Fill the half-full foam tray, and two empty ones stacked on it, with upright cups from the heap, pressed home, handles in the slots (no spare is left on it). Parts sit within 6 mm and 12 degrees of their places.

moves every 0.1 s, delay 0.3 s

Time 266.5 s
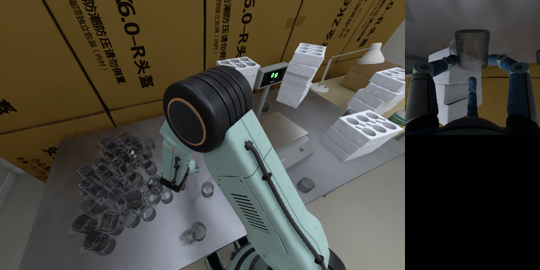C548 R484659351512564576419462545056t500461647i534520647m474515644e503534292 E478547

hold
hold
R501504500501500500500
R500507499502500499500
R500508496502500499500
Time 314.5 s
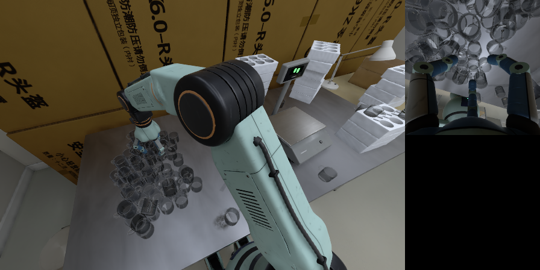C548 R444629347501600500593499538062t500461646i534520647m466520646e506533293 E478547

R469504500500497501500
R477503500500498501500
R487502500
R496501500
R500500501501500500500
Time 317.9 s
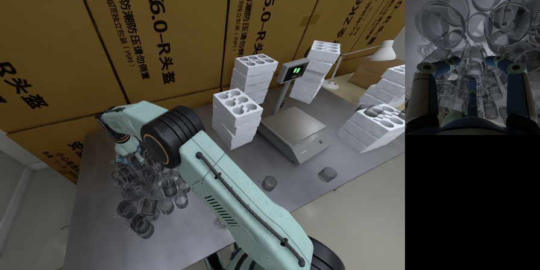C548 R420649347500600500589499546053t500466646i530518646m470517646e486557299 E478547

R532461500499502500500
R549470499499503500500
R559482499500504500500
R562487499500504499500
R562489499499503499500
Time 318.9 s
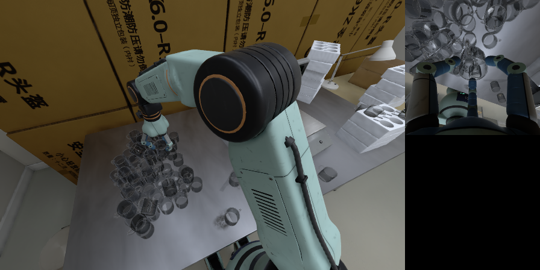C548 R461621347499600500592501539053t500466646i530517646m470517646e516525289 E478547

R564490500499504499500
R563490499500504499500
R563490499500503499500
R563490499500503499500
R564490500500504499500
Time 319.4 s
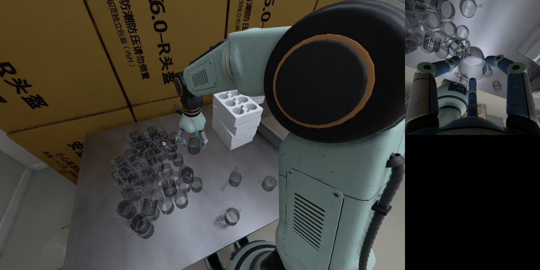C548 R495615346499600500595501532053t500466646i530517646m470517646e533515278 E478547

R564490500499504499500
R564491500499504499500
R564491500500504498500
R562490500500504498500
R562490500500504499500
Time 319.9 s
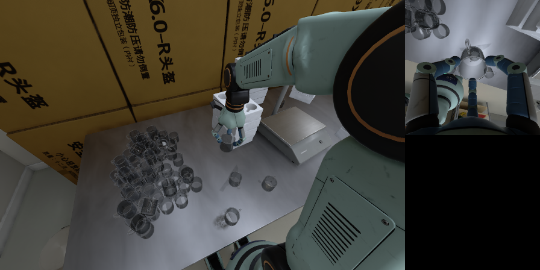C548 R529610346499600500597501526053t500466646i530518646m470517646e542511268 E478547

R564491500500503499500
R564491500500503499500
R563491500499504499500
R563491500499504499500
R564491500500504498500
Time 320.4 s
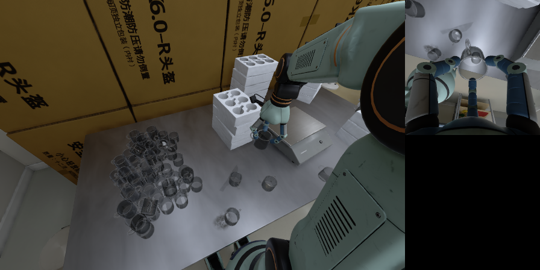C548 R563605345499600500598501519053t500466646i530517646m470517646e546510267 E478547

R565490500500504498500
R563491500500504499500
R558492500500503499500
R552493499500503499500
R544494499
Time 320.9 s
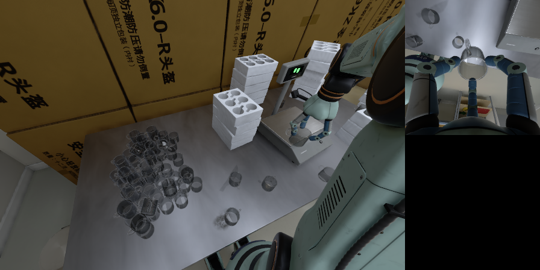C548 R597600344499600500599501511053t500466646i530517646m470517646e554512274 E478547

R539495500500502499500
R530496500500502499500
R522497500
R512498500
hold
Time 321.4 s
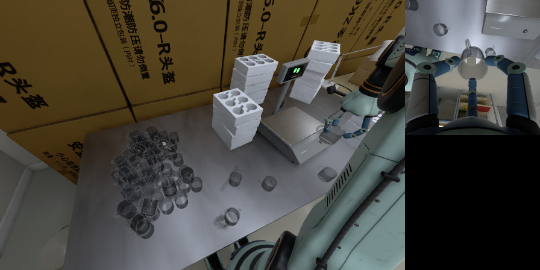C548 R624596344499600500600501506053t500466646i530517646m470517646e566517282 E478547

hold
hold
hold
R500500500500501500500 B500498500
B500495500
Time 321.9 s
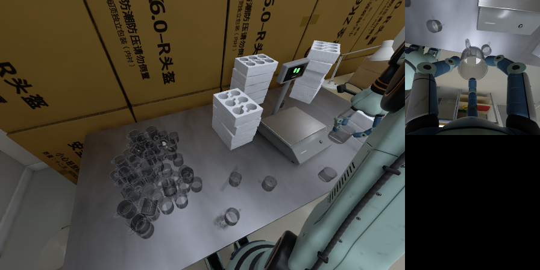C548 R630595344500600500600500506053t500466646i530517646m470517646e570518284 E478547

B500492500
B500489500
B500487500
B500485500
B500483500
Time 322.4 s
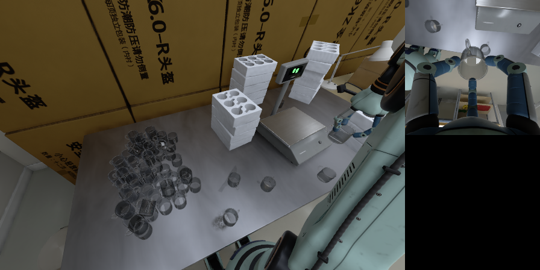C548 R630595344500600500600500505053t500466646i530517646m470517646e569518283 E478547

B500481500
B500479499
B500476499
B500474500
B501472500
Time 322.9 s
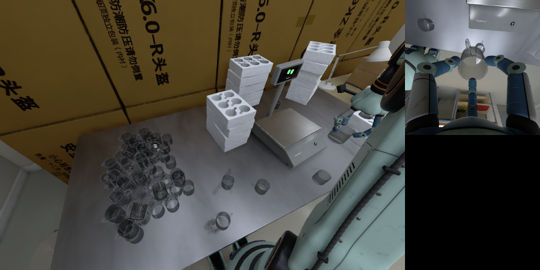C548 R630595344500600500600500505053t500466646i530517646m470517646e569518283 E478547

B501470500
B500469500
B500468500
B500466499
B500465499
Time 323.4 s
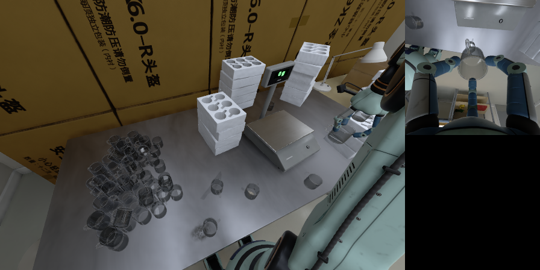C548 R630595344500600500600500505053t500466646i530517646m470517646e568518283 E478547

B500464500
B500463500
B500463500
B501461500
B501460499
